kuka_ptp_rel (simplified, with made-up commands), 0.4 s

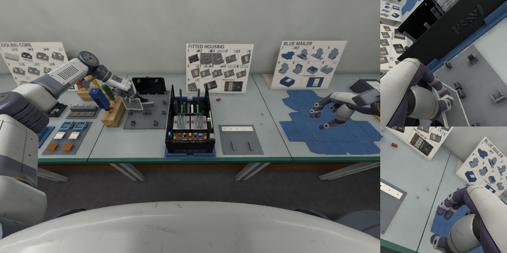R joints 135 108 -114 132 74 -81 30, 390 -429 278, 1 -1 -100, 100 -9 1, 33, tips 15 23 124, 24 71 126, 7 71 125, -10 40 66, -21 39 59. L joints 80 43 -84 49 123 -79 -90, 641 324 135, 3 0 -100, -2 100 0, 0, tips 15 -39 125, 16 -56 126, 6 -45 66, -10 -42 59, -22 -41 53. Torso joints 678. Base. Head 0 54. Camera 123 0 613, 58 0 -81, 0 -100 0

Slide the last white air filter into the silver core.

R: PTP_REL {A1 -0.02, A2 0.20, A3 0.03, A4 0.09, A5 -0.04, A6 0.01, A7 -0.10}
L: PTP_REL {A1 2.46, A2 1.76, A3 -0.56, A4 3.74, A5 0.15, A6 -0.01, A7 3.79}
